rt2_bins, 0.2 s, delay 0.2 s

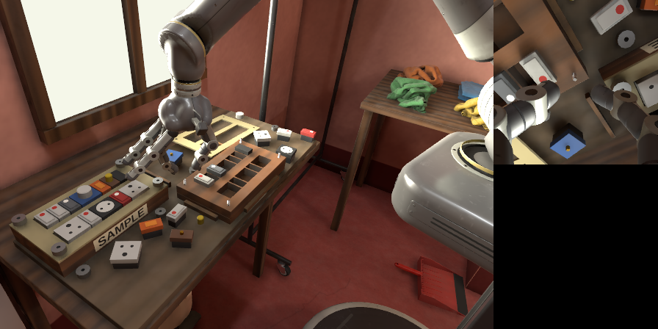R 558 326 122, 1 5 -100, 28 96 5, 32, tips 0 -29 176, 30 124 158, 0 26 178, -30 124 158. Camera 4 662 566, 59 -57 -57, -66 -75 7

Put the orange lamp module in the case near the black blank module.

0 117 152 128 131 128 204 202 128 128 128 128 128 128 128 128 128 128 128 128
